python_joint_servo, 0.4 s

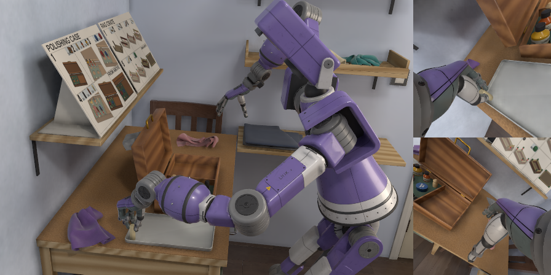R joints 25 147 -57 129 69 15 50, 310 -454 232, 0 0 -100, 100 0 0, 96, tips 15 -12 123, 21 106 124, 4 106 125, -13 107 122. L joints 74 35 -54 74 64 -54 -12, 614 161 56, 0 0 -100, -79 62 -1, 9, tips 15 -34 125, 24 -55 126, 6 -61 125, -10 -40 62. Torso joints 454. Base. Camera 367 1209 826, 3 -92 -39, -100 -5 5
right.servo_j([0.429, 2.558, -0.996, 2.246, 1.204, 0.268, 0.867])
right.gripper.move(0.096)
right.move_thumb(0.015, -0.012, 0.123)
right.move_index(0.021, 0.106, 0.124)
right.move_middle(0.004, 0.106, 0.125)
right.move_ring(-0.013, 0.107, 0.122)
left.servo_j([1.287, 0.615, -0.934, 1.296, 1.121, -0.945, -0.211])
left.gripper.move(0.009)
left.move_thumb(0.015, -0.034, 0.125)
left.move_index(0.024, -0.055, 0.126)
left.move_middle(0.006, -0.061, 0.125)
left.move_ring(-0.010, -0.040, 0.062)
torso.move(0.454)
base.move(0.000, 0.000, 0.000)

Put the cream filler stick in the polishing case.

left.servo_j([1.289, 0.617, -0.933, 1.300, 1.121, -0.949, -0.208])
left.gripper.move(0.000)
left.move_thumb(0.015, -0.043, 0.121)
left.move_index(0.023, -0.050, 0.124)
left.move_middle(0.006, -0.055, 0.123)
left.move_ring(-0.010, -0.041, 0.057)
